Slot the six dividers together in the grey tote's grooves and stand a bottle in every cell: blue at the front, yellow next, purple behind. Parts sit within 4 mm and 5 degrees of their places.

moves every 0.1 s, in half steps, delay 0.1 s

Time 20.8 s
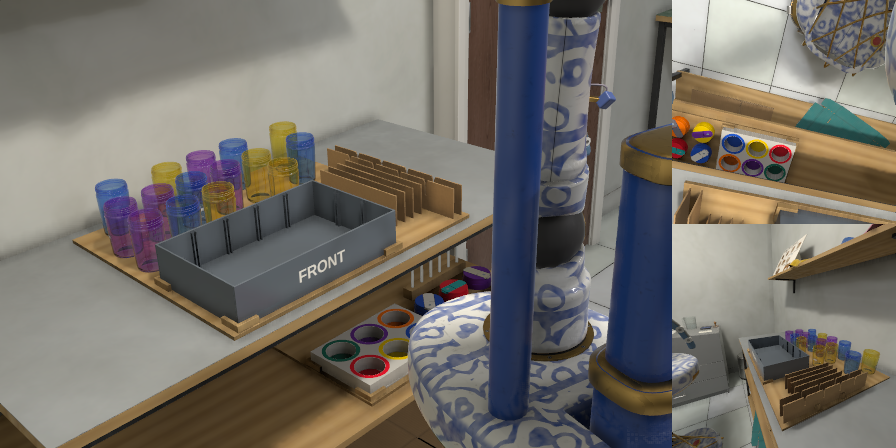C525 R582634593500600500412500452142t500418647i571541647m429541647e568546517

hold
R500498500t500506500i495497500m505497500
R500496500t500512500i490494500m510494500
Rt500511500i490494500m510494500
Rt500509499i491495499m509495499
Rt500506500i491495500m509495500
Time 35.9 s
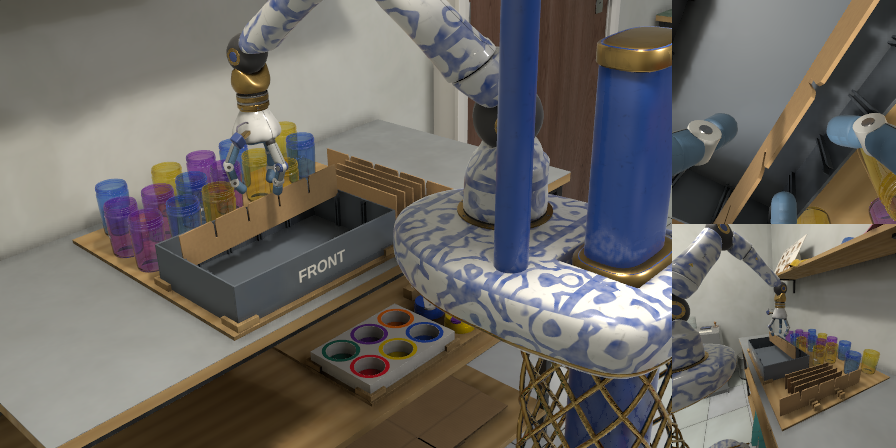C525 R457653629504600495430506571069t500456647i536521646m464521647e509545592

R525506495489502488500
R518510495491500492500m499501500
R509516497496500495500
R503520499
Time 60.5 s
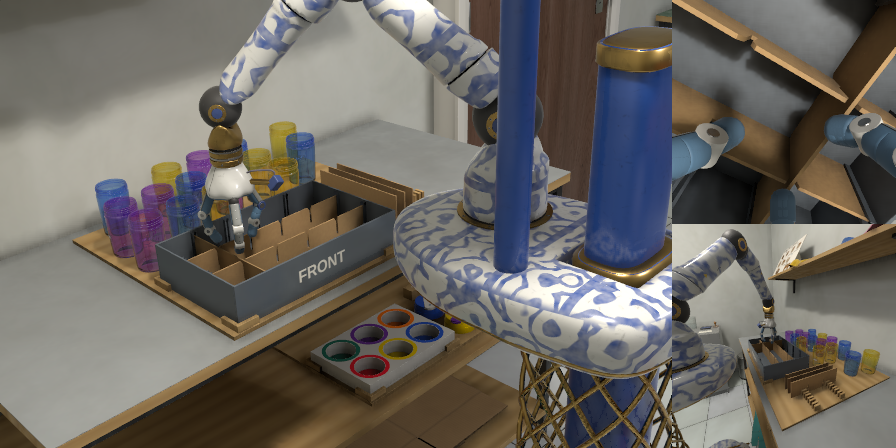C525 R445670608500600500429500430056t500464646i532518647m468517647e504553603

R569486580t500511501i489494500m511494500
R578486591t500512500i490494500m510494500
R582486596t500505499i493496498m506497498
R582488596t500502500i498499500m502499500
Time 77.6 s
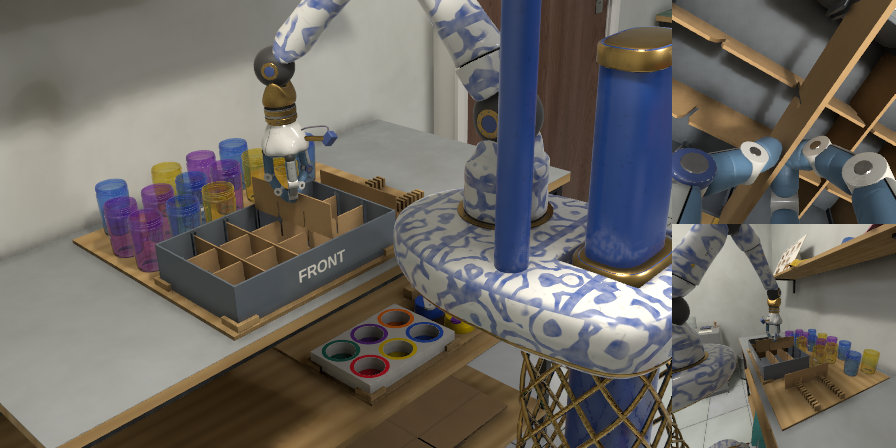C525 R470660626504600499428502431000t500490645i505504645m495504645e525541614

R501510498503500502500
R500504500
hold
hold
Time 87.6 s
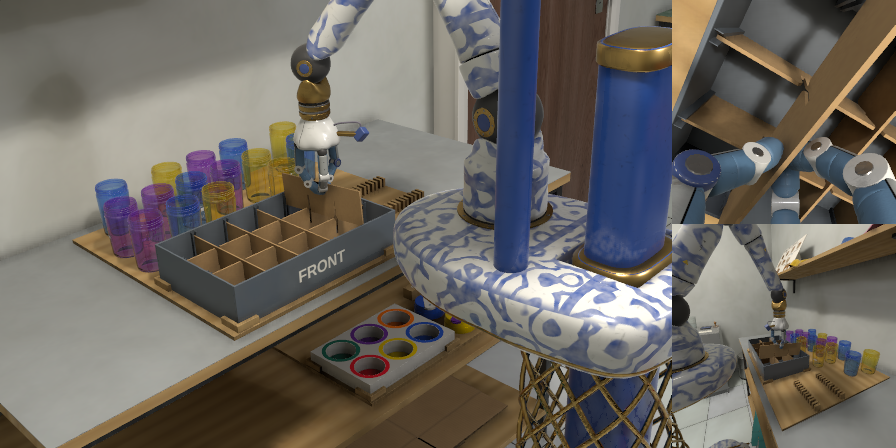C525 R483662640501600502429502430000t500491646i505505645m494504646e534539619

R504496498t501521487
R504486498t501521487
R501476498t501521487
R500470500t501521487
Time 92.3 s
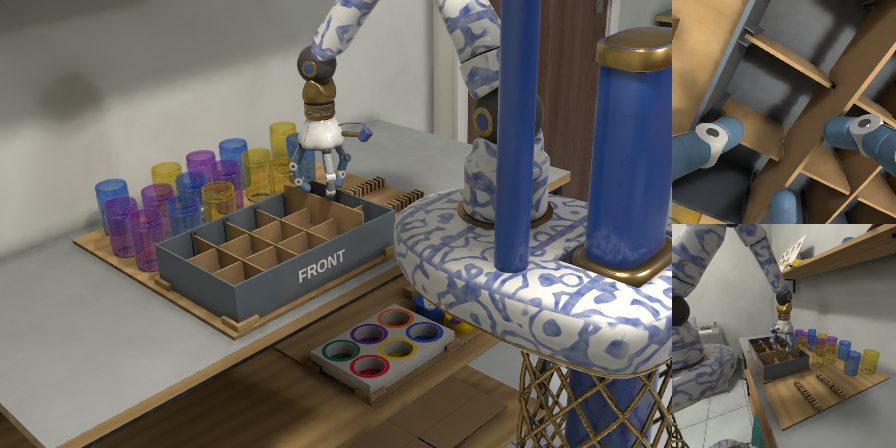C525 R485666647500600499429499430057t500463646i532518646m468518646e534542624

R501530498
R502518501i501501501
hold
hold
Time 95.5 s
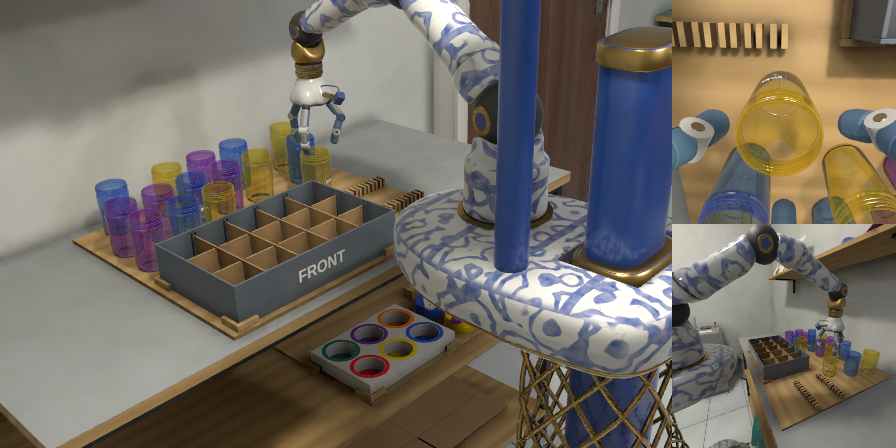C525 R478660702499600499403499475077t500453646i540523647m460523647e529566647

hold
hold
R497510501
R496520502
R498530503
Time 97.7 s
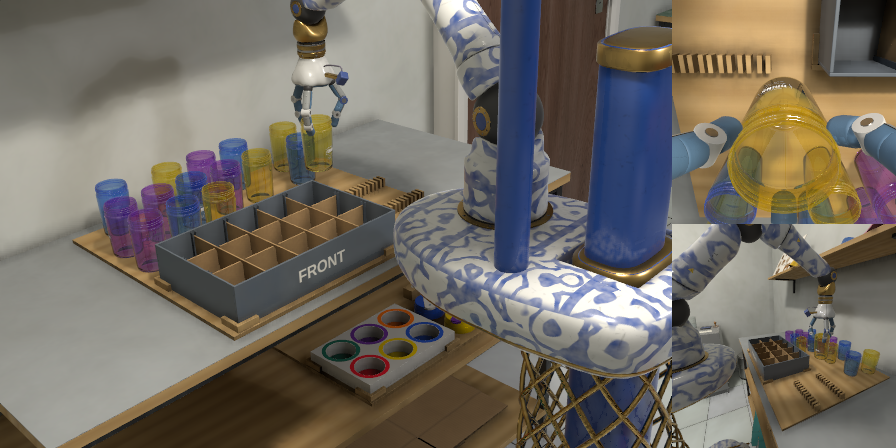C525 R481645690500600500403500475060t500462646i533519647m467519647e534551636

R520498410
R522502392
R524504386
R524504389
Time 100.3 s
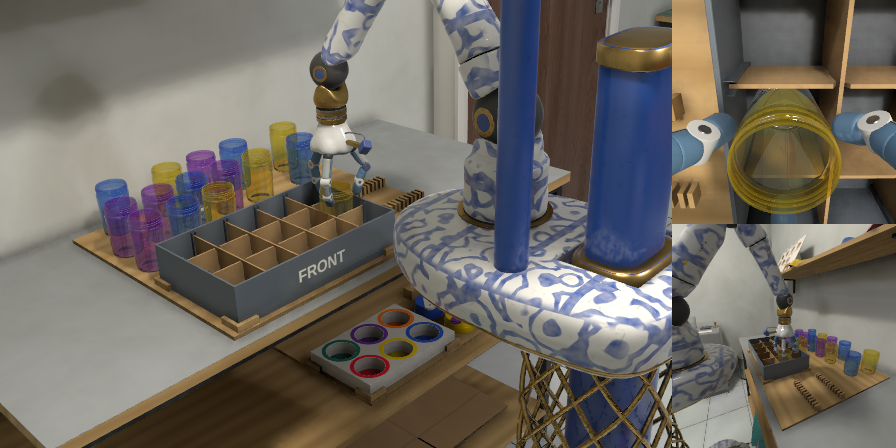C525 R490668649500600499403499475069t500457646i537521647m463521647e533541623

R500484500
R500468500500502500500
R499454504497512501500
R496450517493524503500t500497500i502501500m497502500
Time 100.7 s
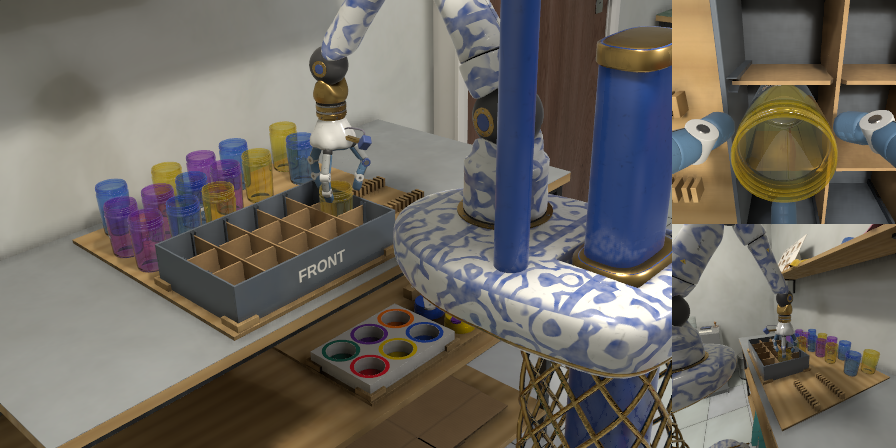C525 R490665649500600499403499476070t500457646i538522647m463521647e535540621

R487468544491534503500t500492500i507504500m493504500
R478488572489540505500t500489500i509505500m491505500
R472500595488548507500t500492500m493504500
R468500604489552509500
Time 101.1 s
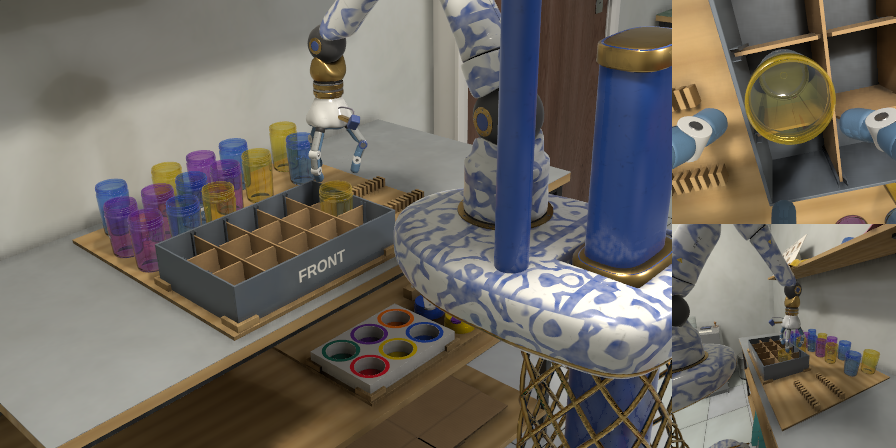C525 R487658657497600493400496499083t500450646i543525647m457524647e537540624

R469500607491554510500
R469502607489554512500
R468502609491554513500
R468502609496556514500
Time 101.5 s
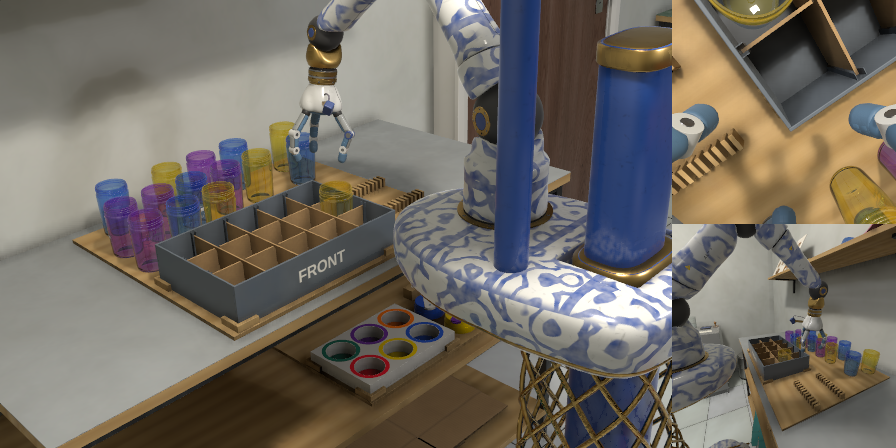C525 R480658680486598488408492538091t500446646i547527647m454527647e535551637

R469502607497556515500
R469500607497556515500
R468500609499554516500
R467502606500554517500
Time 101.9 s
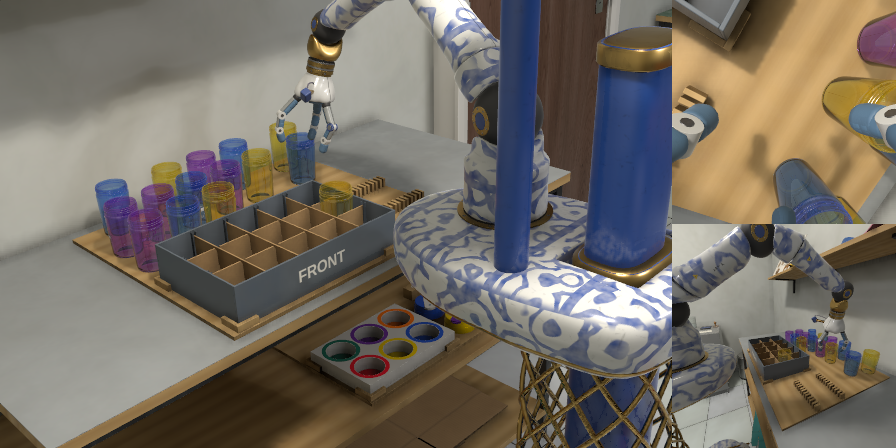C525 R473658703473596492432487572091t500446646i547527647m454527647e532564647

R469502597502550516500
R472502585503544514500
R479500560503532509500
R489500538504520505500
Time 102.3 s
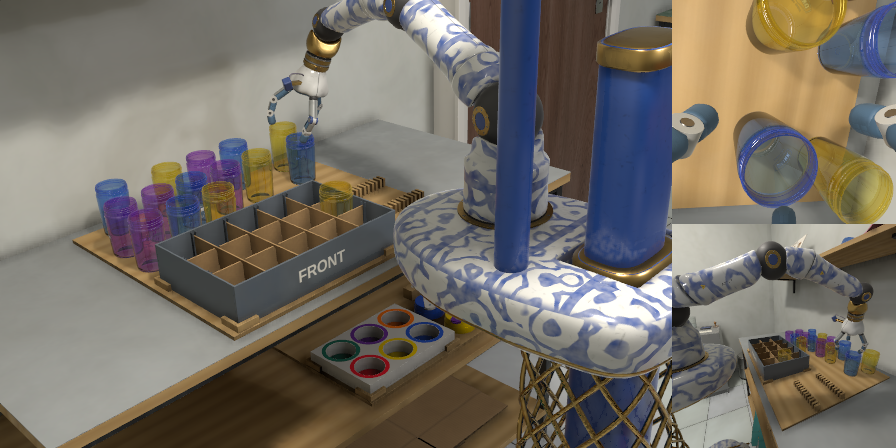C525 R466658724462592503464483592091t500446646i547527647m454527647e529579654

R493500517502510504500
R497500505
hold
hold
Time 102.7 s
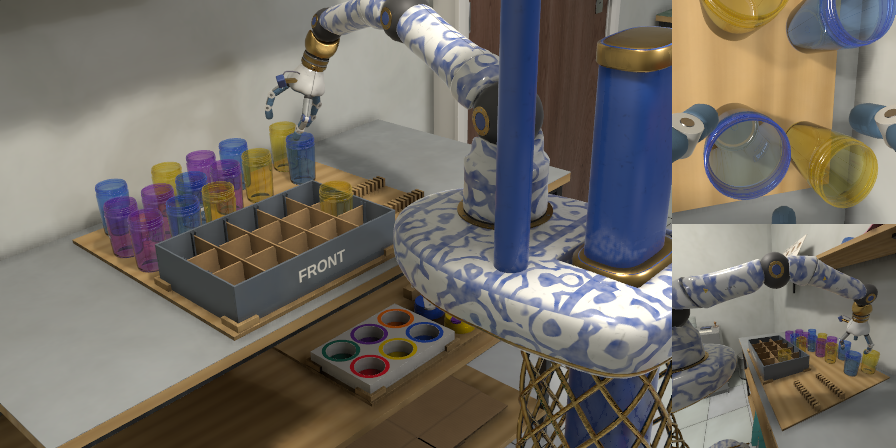C525 R464658729460591507473481595091t500446646i547527647m454527647e528583655

R499510502
R499522504
R499530504
R499532502t500503500i498499500m502499500
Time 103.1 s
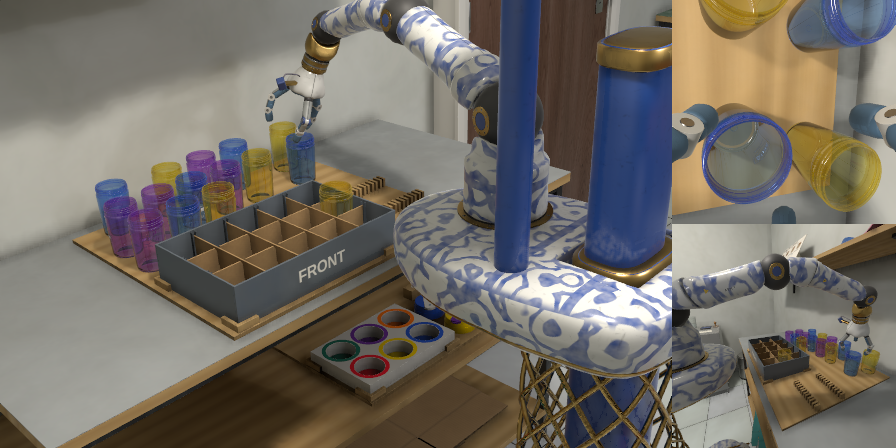C525 R464661730460591507473481594091t500446646i547527647m454527647e528585656

R500532500t500509500i493496500m507496500
R500524500t500512500i490494500m510494500
R500514500t500512500i490494500m510494500
Rt500501500i498499500m502499500
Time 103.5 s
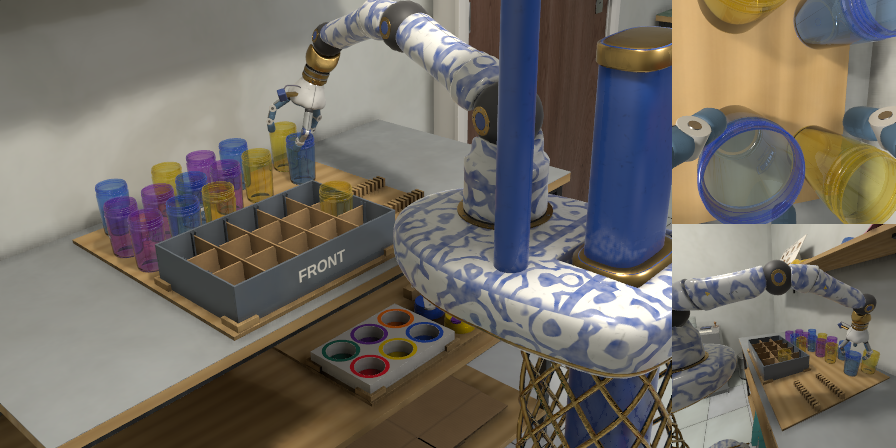C525 R464667730460591507473481594078t500454647i541524647m459524647e528588656

Rt500503499i497498499m505496499
Rt500506499i493496498m509492498
R498500499t500508499i491495498m510492498
R500488493t500511498i491495498m512490497
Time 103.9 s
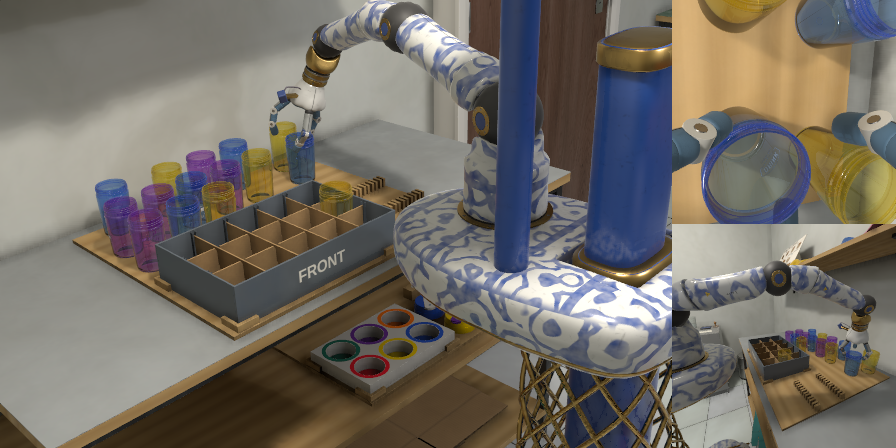C525 R464667730460591507473481594071t500456646i535520646m462524647e528589657

R501474484503496499500t500512499i493496499m512489498
R503460456503486499500t500512498
R506452427500478500500m510487498
R508444406498472499500
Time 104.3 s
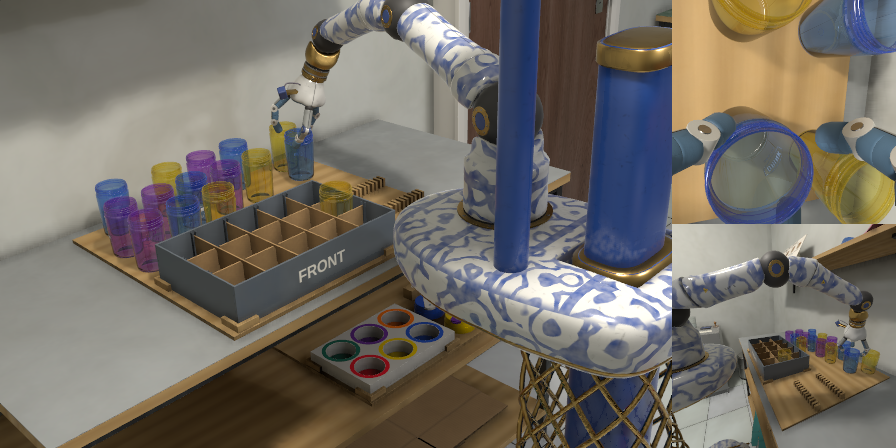C525 R464663725460591507469479593061t500458647i526515644m464525647e529580654

R508440395498468499500
R506440391498466499500
R507438389497466501500t500510498m510486497
R509438390497466501500
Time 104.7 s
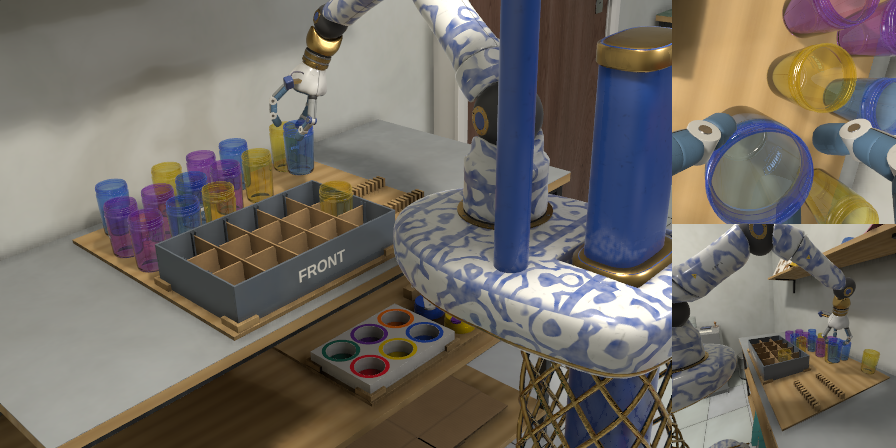C525 R466651704459591498450479584061t500458646i525514644m464525647e535559645

R509440390498466499500
R507444389498464499500
R507448386498464499500
R506462384498466499500m509485497
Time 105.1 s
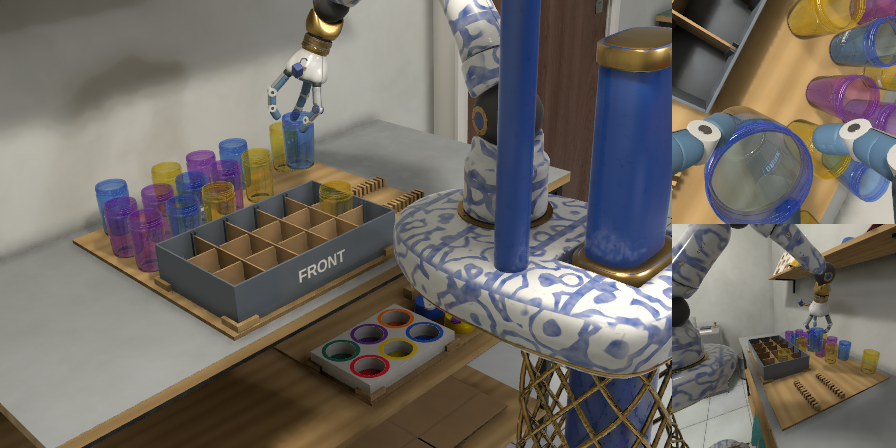C525 R468638680461591488431479569061t500458646i525514644m464524647e541545632

R507476379497466498500
R506490376497464498500
R507500375498464499500
R507510375497466501500
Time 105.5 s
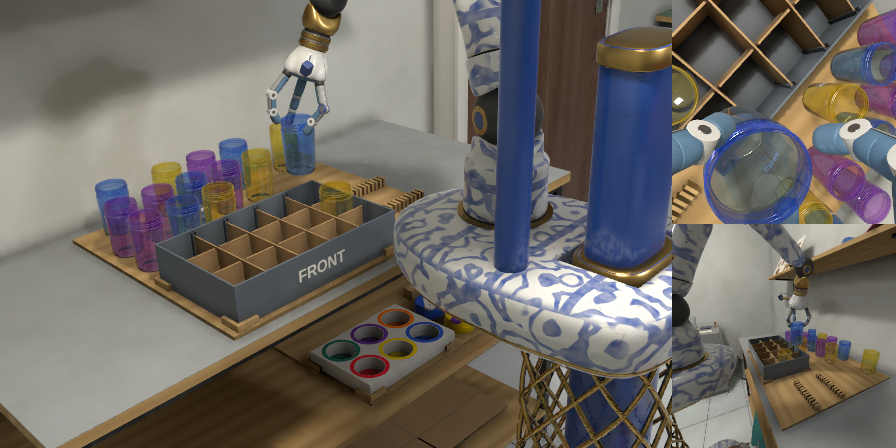C525 R470633654465591479416479549061t500458646i525514644m463524647e545536620

R508518377497466501500
R507526379498466499500
R506530381498466499500
R505528388498468499500
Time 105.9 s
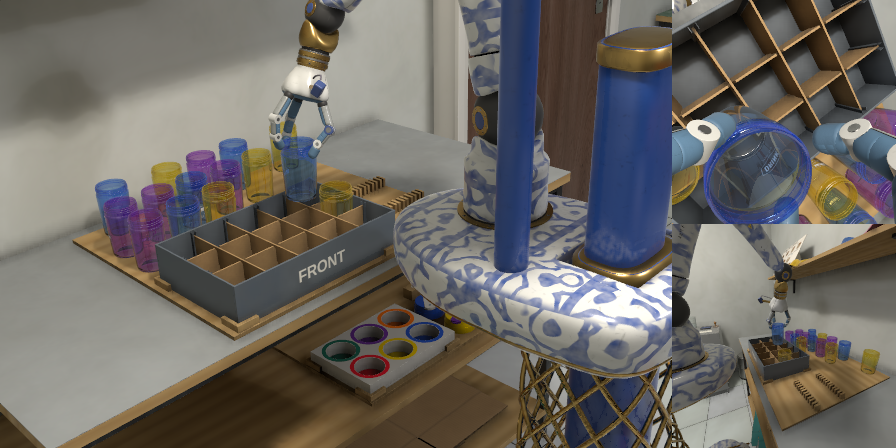C525 R472637627471591471406479527061t500458646i525514644m463523647e546532611

R507524401498472499500
R505518428500480500500
R503510456500488500500
R502504479497494501500
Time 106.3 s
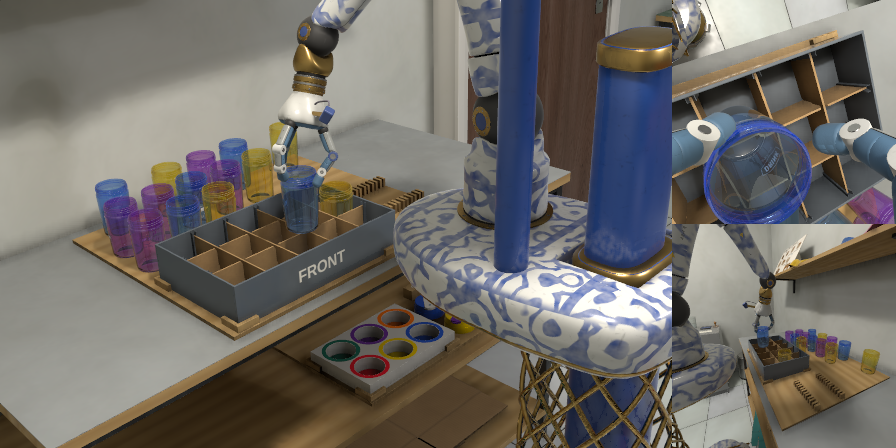C525 R473642606478591466402480508061t500458646i525514644m463523647e545531607

hold
hold
hold
R502516501501500498500
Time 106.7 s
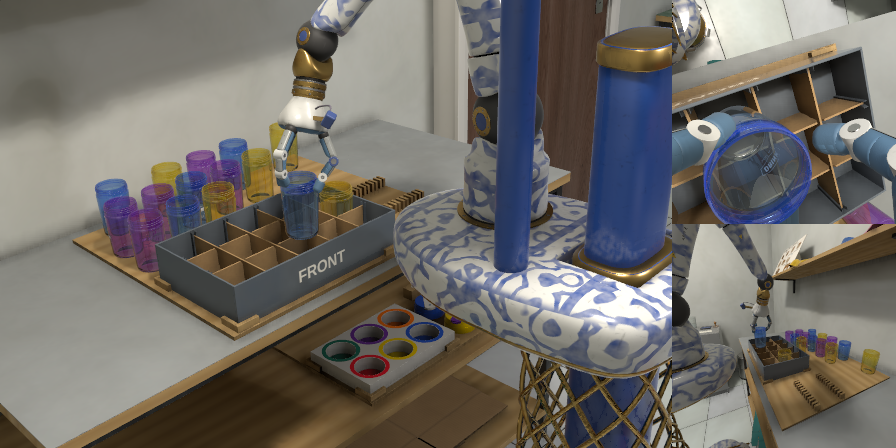C525 R473643603479591464402479505061t500458646i525514644m463523647e544531607

R505536503
R502564504
R501582503
R500578500
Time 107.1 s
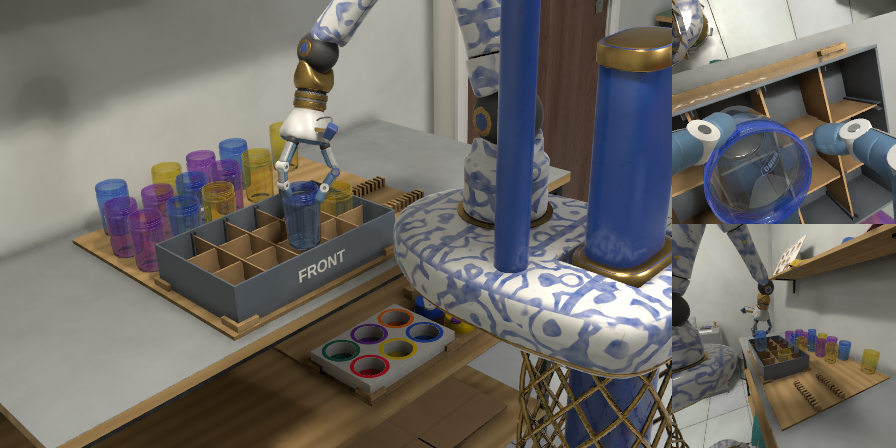C525 R474650604480591465402480505061t500458646i525514644m463523647e541533613

R501562498t500508499m507489498
R503544499t500503500m502496500
R502528501t500499500m499500500
Rt500499500i501501500m499501500
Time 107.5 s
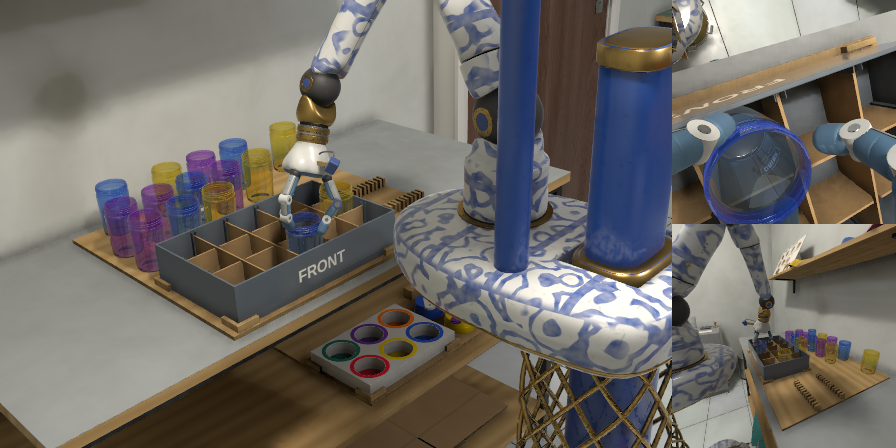C525 R474665604480591464402480505062t500457647i525514644m462523647e534541622

R500500500t500498500i502501500m499501500
Rt500498500i503502500m498501500
Rt500494500i508504501m495502500
Rt500493500i514508502m493502500
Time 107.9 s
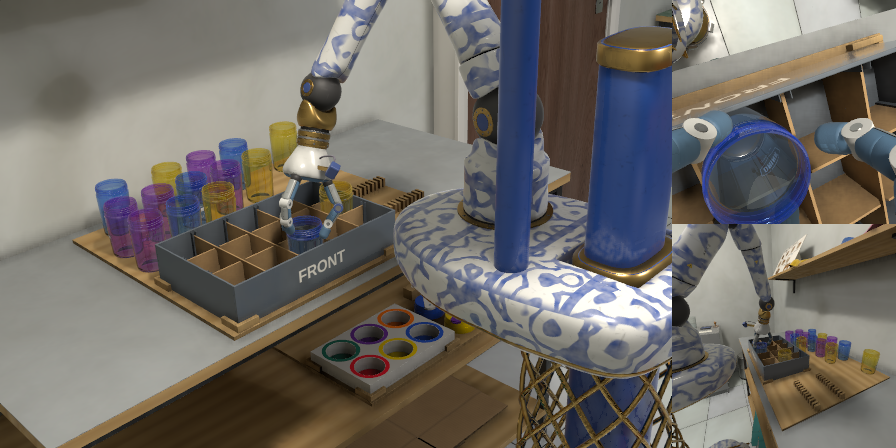C525 R474666604480591465402480505066t500455647i527515644m461525647e533541623

Rm496500500
R500496500t500499500i509506501m500499500
R500482500t500502500m502498500
R500466500500502500500
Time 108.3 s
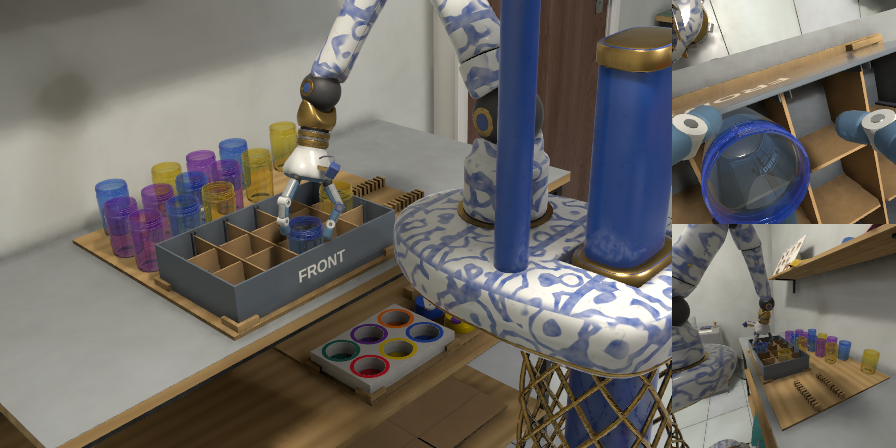C525 R474666604480591465402480505083t500448647i540523646m456526647e533541623

R496454507501508498500t500502500i502501501
R490454518501514498500t500498500i504502501m498501500
R474470545500522500500t500495500i506503500m496502500
R459490576500528500500i504502500
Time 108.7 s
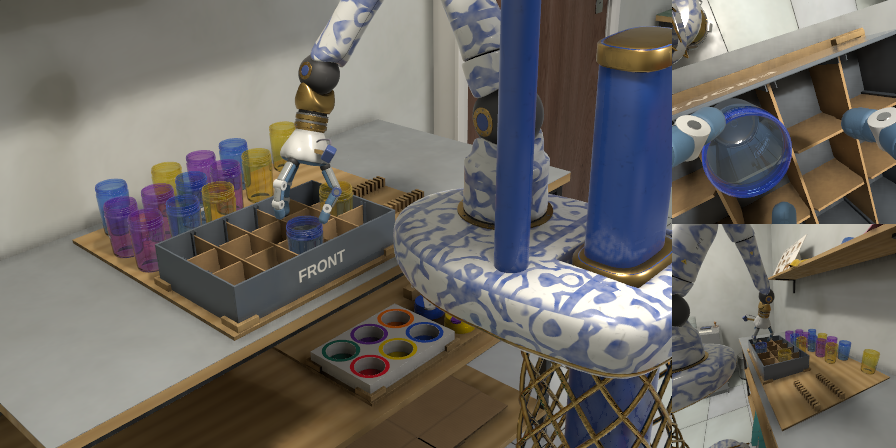C525 R473657606478592467402481510083t500450647i543525647m457525647e537536617

R446500598501534498500
R437502607501536498500
R435502611503538499500
R437502612504538498500
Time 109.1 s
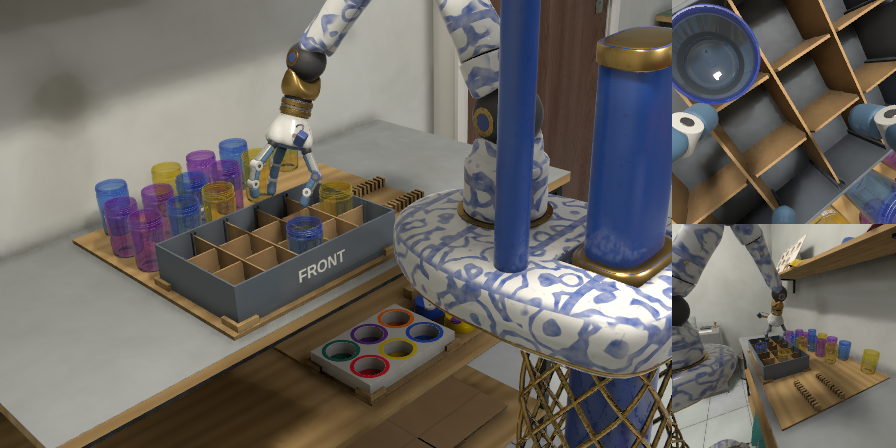C525 R462656625472592473407482533092t500446647i546527647m454527647e533540622

R437502612504538498500
R437504612503538499500
R437504612503540499500
R434504612503540499500
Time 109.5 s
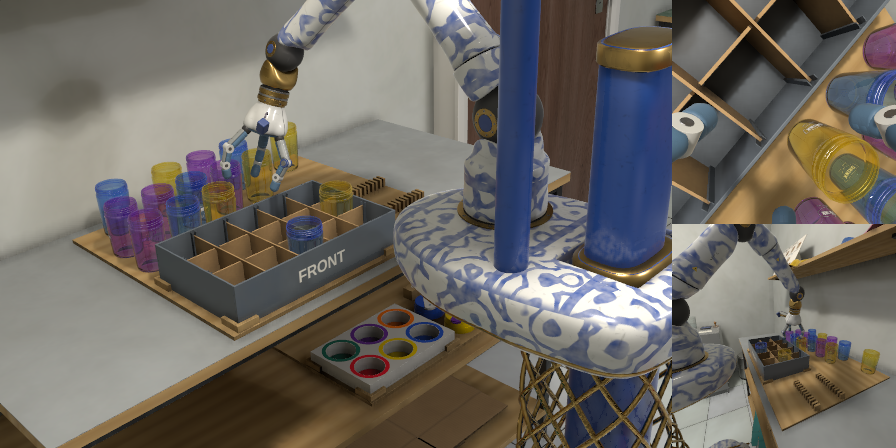C525 R448657649468593482420483557092t500446647i546527647m453527647e524549627

R434506612503538499500
R435506611503538499500
R440506604503536499500
R445506593503534499500
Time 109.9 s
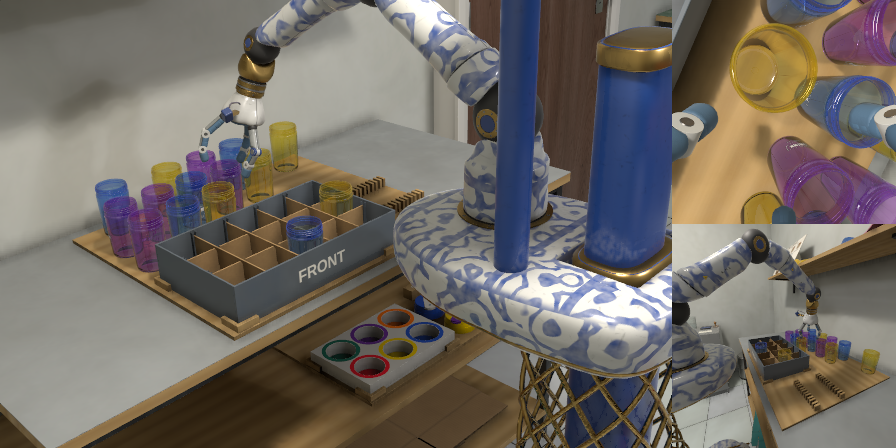C525 R434658673466594492439484577092t500446647i546527647m453527647e513563633

R458504570504526501500
R474502543504516501500
R488500518
R496500507
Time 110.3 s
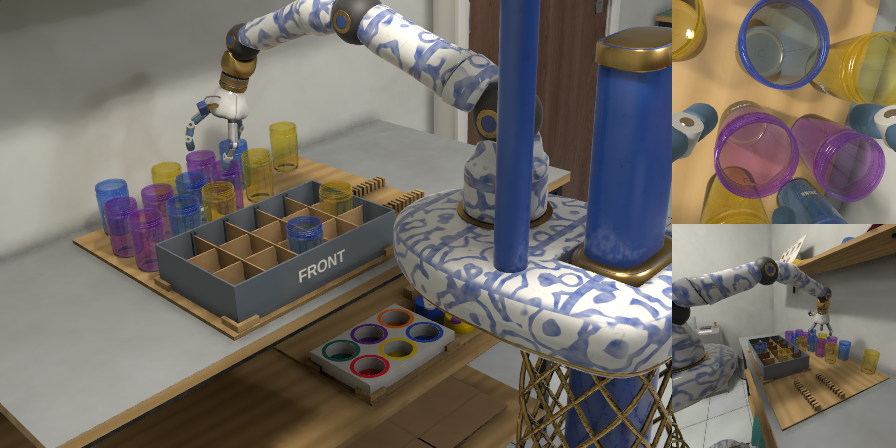C525 R425659689466594500454484587092t500446647i546527647m453527647e505579637

hold
hold
R499510502
R498522503
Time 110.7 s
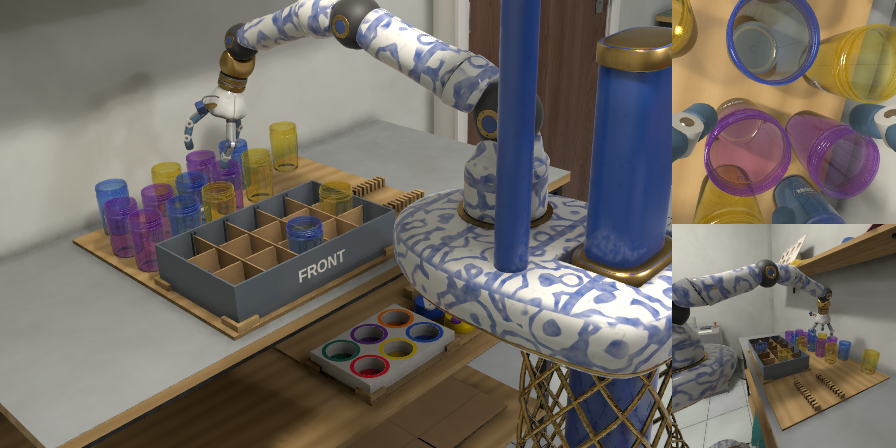C525 R424659690466594500455483588092t500446647i546527647m453527647e505580637

R499532502
R500532500t500503500i498499500m502499500
R502530501t500508500i493496500m507496500
R502526501t500512500i490494500m510494500
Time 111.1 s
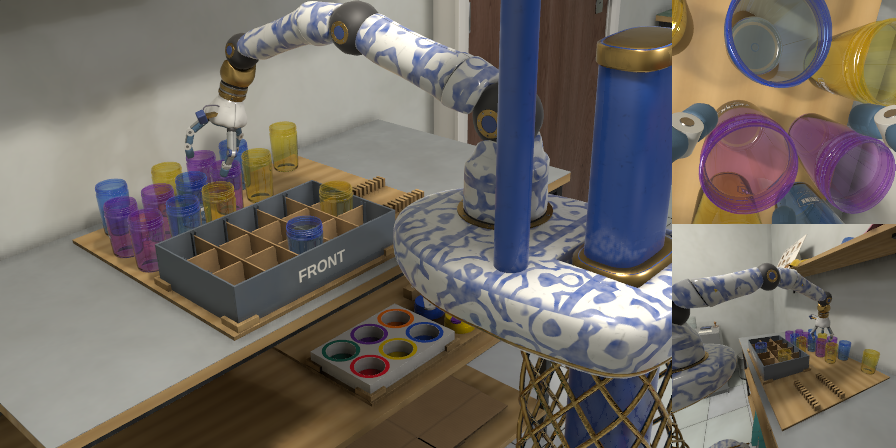C525 R424665690466594500455483588091t500446647i546527647m454527647e504584638

R500514500t500512500i490494500m510494500
Rt500500499i499500500m501500500
Rt500503499i496498499m505496499
Rt500506499i493496498m509492498
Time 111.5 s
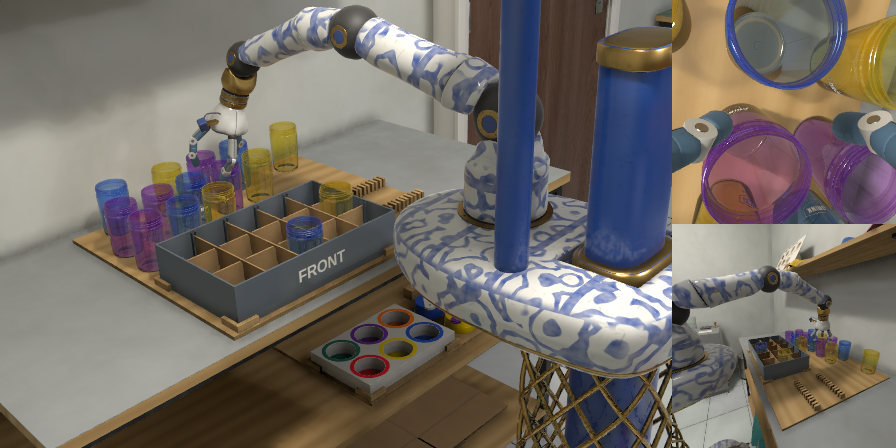C525 R424668690466594501455483588073t500455647i537521647m461524647e504585638

R500498500t500509499i490494498m511492498
R504488498t500511498i491494498m512491497
R512474493500502500500t500512498i493496498m511489497
R534456482500506500500t500512498m510488497
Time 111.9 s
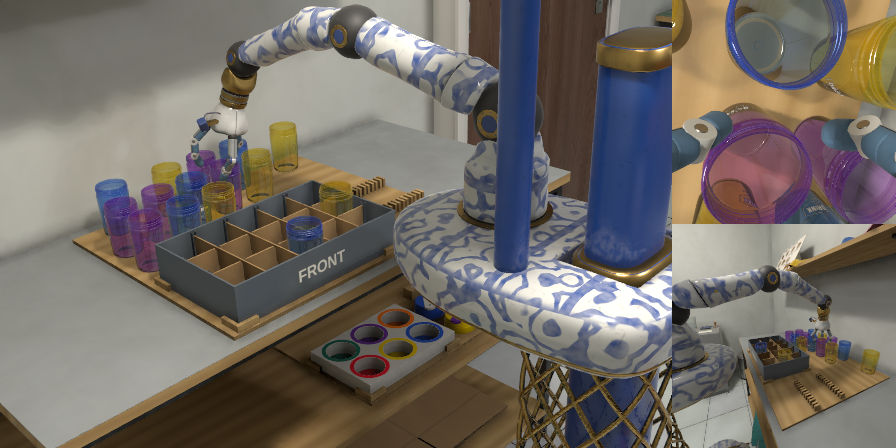C525 R424667690466594500455483588065t500456646i529517645m464524647e504584638

R557444469500510500500m509487498
R573434460498512499500
R581430455498512499500
R582428454498512499500m510486497
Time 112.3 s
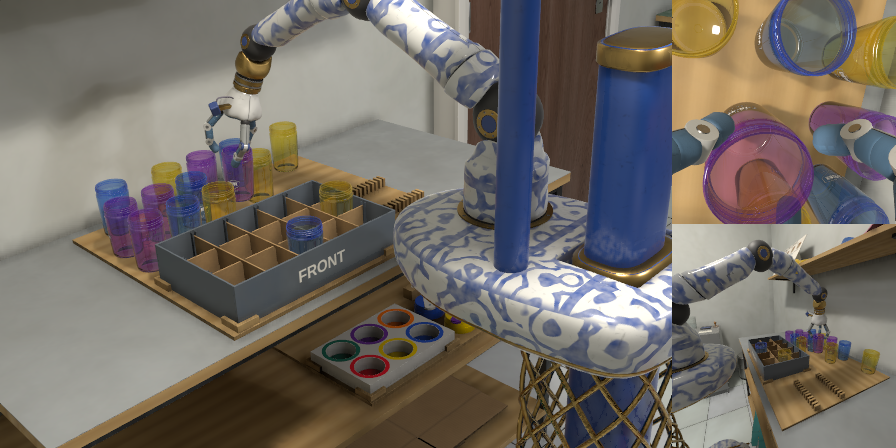C525 R435656684466594503461483590061t500457646i525515644m464525647e512564632

R585430453498514499500
R587436453499514497500
R590444449499514497500i500500501m509485497
R587458450498512499500
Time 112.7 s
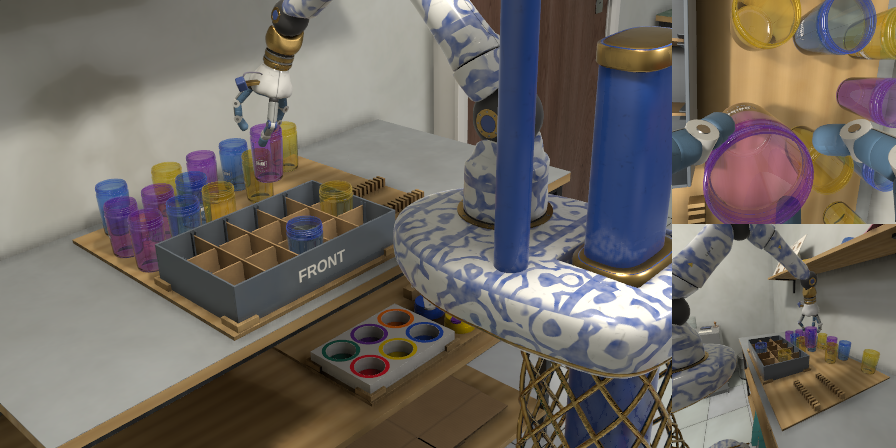C525 R453642675466594507470482594061t500457646i525514644m464525647e526543621

R582474454498510499500
R561488466498508496500
R538496480498506496500
R516500491
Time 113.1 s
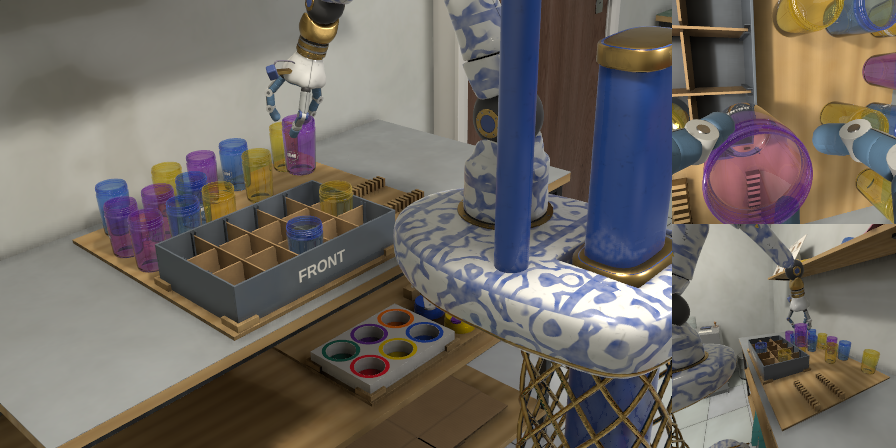C525 R470635665467594509477482596061t500457646i525515644m463524647e538533609

hold
hold
hold
R503514499498500499500
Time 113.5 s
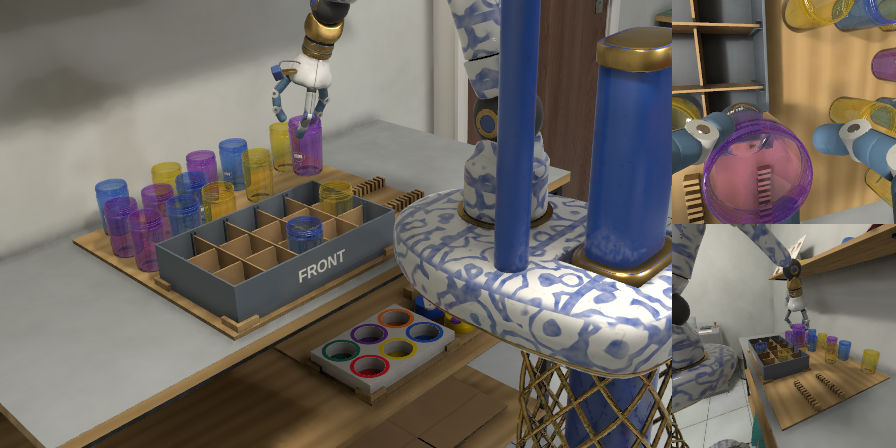C525 R472636664468594509478483596061t500457646i525515644m463524647e539532608

R506532499497500498500
R503558499m509485497
R502578501
R503590499
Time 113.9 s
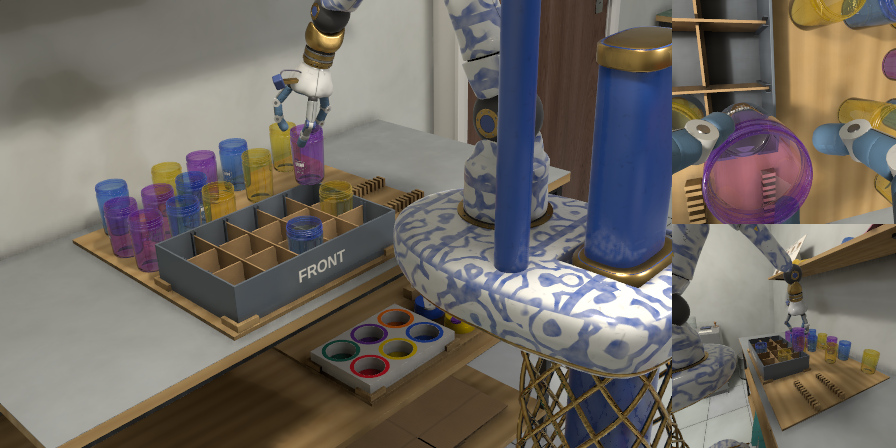C525 R473642664469595508478485596061t500457646i525515644m463524647e537534611

R501590498
R501576498
R500558500t500508499m507489498
R500538500t500503500m502496500
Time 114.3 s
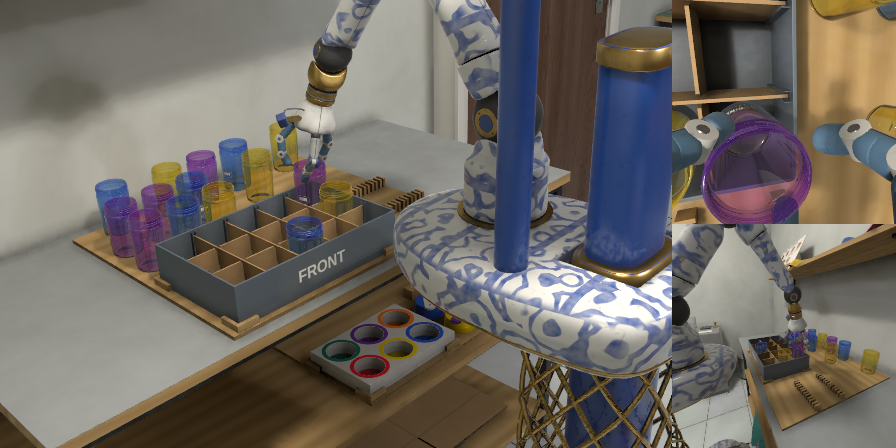C525 R473661664469595508478485596061t500457646i525515644m463523647e531541621

R500524500t500499500m499500500
Rt500499500i501501500m499501500
Rt500499500i502501500m499501500
R500500500t500498500i503502500m498501500
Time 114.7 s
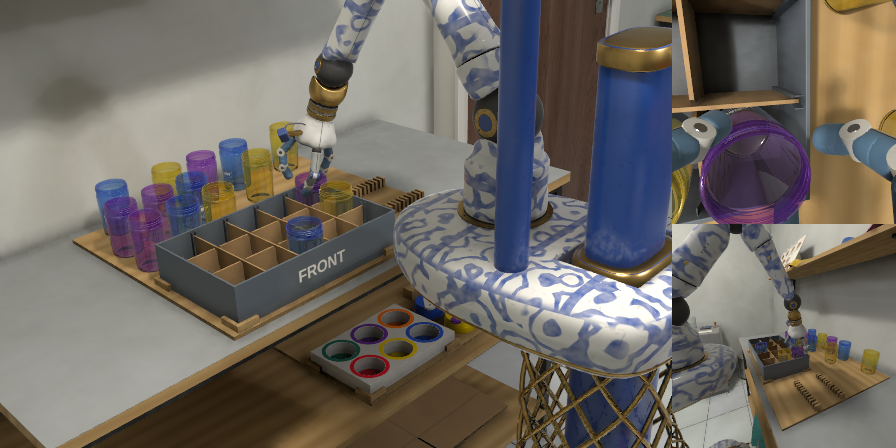C525 R473667664469595508478485596064t500454647i525515644m461524647e530544624

Rt500495500i508504501m495502500
Rt500493500i514508502m494502500
Rt500496500i513507502m496500500
R500496500t500501500i509506501m500499500
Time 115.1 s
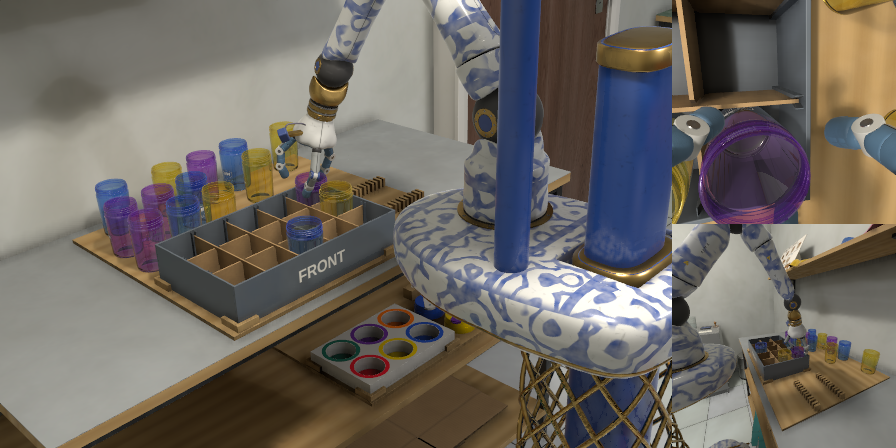C525 R473667664469595508478485596079t500449647i535520646m457526647e530544624

R500484500i505503500
R500468500m502499500
R497454505
R489450512t500497500i504502500m498501500
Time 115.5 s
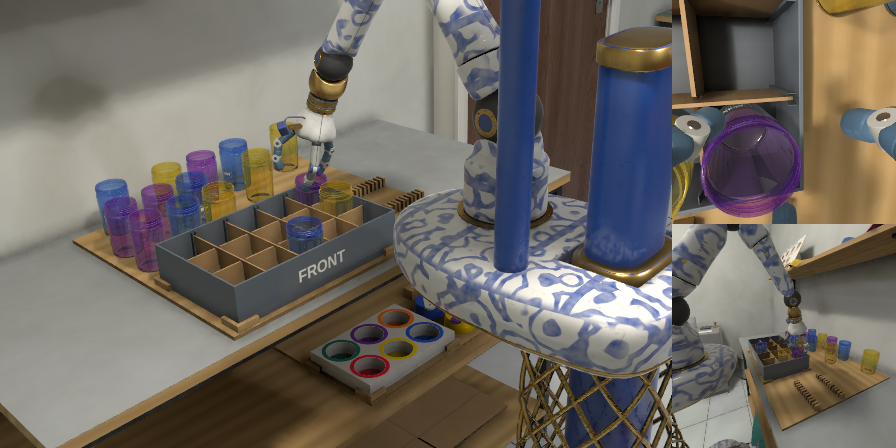C525 R473662664469595508478485596082t500451647i542524646m457525647e531542622

R473466537t500495500i505503500m496502500
R455486564
R437500583502500501500
R429506595
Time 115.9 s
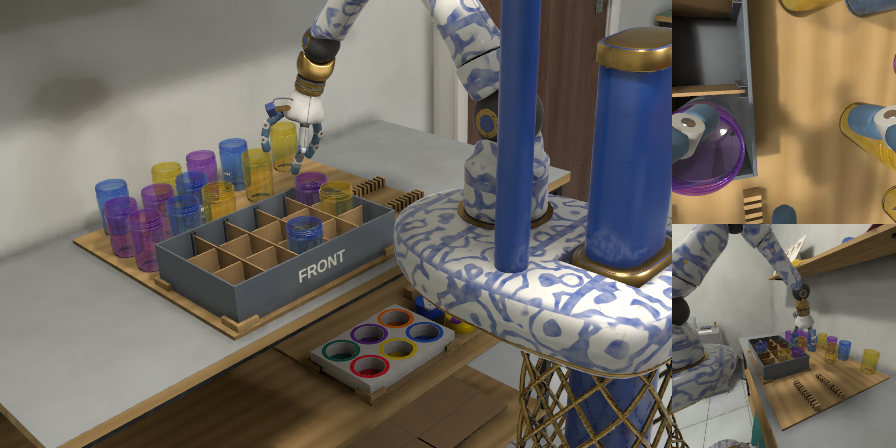C525 R465656674469595508478485596091t500446647i546527646m454527647e529543622

R426506600
R425506601
R428508596
R436508587
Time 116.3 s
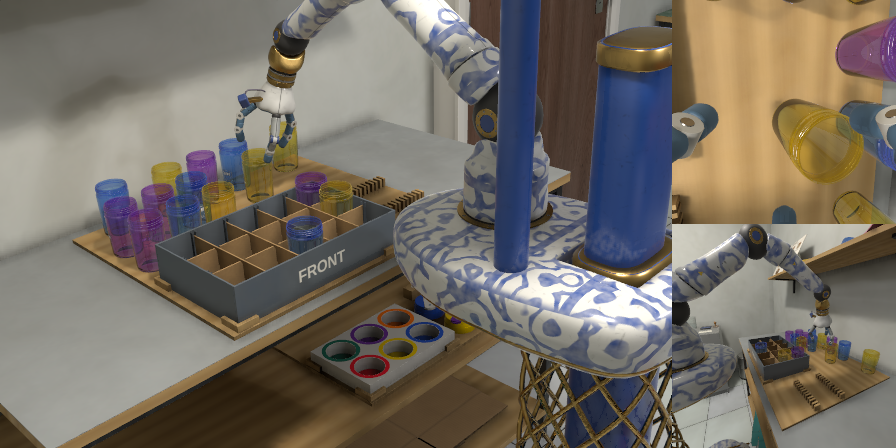C525 R449658695469595508478485596092t500446647i547527646m454527647e518559633

R452506564
R470502540502500504500
R487500520
R496500507
